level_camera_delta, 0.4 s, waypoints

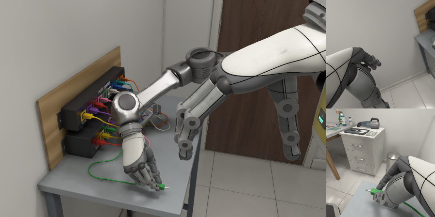R 2 540 601, 52 85 -11, -21 0 -98, 0, tips 17 40 134, 17 63 135, 7 49 68, -11 46 61. L 97 189 286, 0 100 0, 100 0 -9, 104, tips 9 10 133, 25 -112 135, 6 -113 135, -11 -113 131. Base. Camera 585, 2 46 89, 100 -4 0

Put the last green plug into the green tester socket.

R512489513506482514501t501513496i502486495m500500500r500501500 L500500500500500500500 B500500500
